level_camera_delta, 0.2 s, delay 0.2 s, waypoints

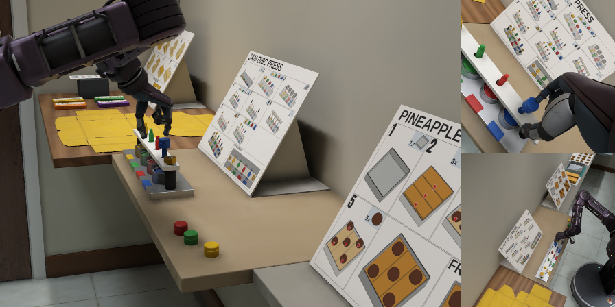R -158 330 1331, 1 100 0, 84 0 55, 25, tips 13 14 105, 13 65 106, 6 36 61, -8 34 54, -18 33 47. Base. Camera 463, 0 27 96, 100 -1 0

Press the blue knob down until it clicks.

R498518498500499500501t499500500i500500500m500500501r500500501l500500501 B500500500
